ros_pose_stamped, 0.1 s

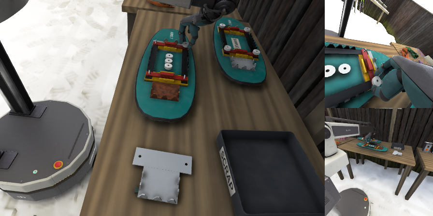R 766 92 922, 0 0 -100, -63 77 0, 24, tips 14 26 122, 24 65 123, 5 65 123, -8 28 65, -18 31 57. Base. Camera 684 -661 1338, 3 68 -73, 99 7 10
pose: {position: {x: 0.7658, y: 0.0917, z: 0.9219}, orientation: {x: -0.336, y: 0.942, z: 0.001, w: 0.001}}
gripper: {position: 0.0235}
thumb: {thumb_x: 0.0139, thumb_y: 0.0265, thumb_z: 0.1220}
index: {index_x: 0.0238, index_y: 0.0650, index_z: 0.1225}
middle: {middle_x: 0.0055, middle_y: 0.0651, middle_z: 0.1227}
ring: {ring_x: -0.0081, ring_y: 0.0284, ring_z: 0.0646}
little: {little_x: -0.0178, little_y: 0.0308, little_z: 0.0567}
base: {forward: 0.0000, left: 0.0000, turn_left: 0.000}

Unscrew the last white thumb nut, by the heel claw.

pose: {position: {x: 0.7654, y: 0.0921, z: 0.9240}, orientation: {x: -0.214, y: 0.977, z: 0.000, w: 0.001}}
gripper: {position: 0.0252}
thumb: {thumb_x: 0.0144, thumb_y: 0.0255, thumb_z: 0.1220}
index: {index_x: 0.0238, index_y: 0.0670, index_z: 0.1226}
middle: {middle_x: 0.0055, middle_y: 0.0670, middle_z: 0.1227}
ring: {ring_x: -0.0077, ring_y: 0.0284, ring_z: 0.0635}
little: {little_x: -0.0164, little_y: 0.0309, little_z: 0.0567}
base: {forward: 0.0000, left: 0.0001, turn_left: 0.000}
